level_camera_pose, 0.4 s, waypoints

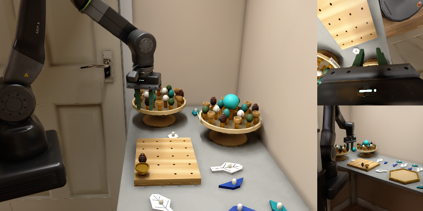R -51 396 946, 1 100 6, -97 0 23, 33. Base. Camera 559, 0 39 92, 100 1 0
R487599487501600506403500523033 B500500500

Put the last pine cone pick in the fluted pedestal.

R486615449503599512403500523033
